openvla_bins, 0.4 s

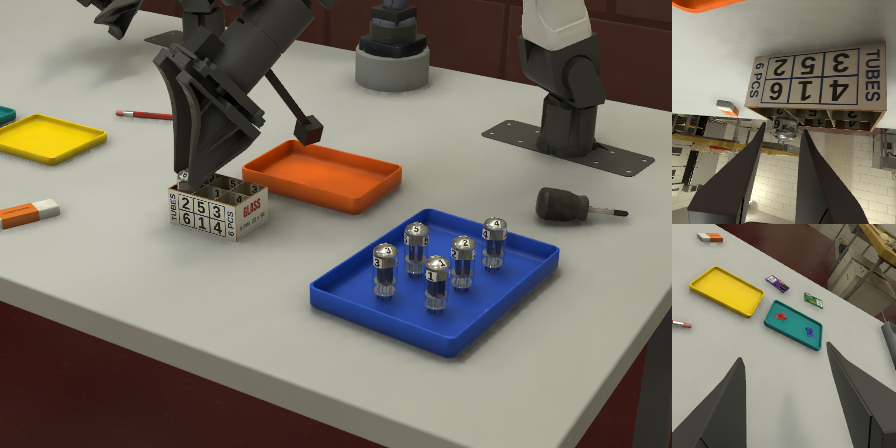R -341 -297 1468, -44 68 -59, -79 -61 -10, 75. L -144 -52 1119, -66 75 -4, 49 38 -78, 33. Camera 506, 0 -90 -45

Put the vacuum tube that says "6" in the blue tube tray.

128 128 128 128 128 128 255 128 129 129 128 128 128 74
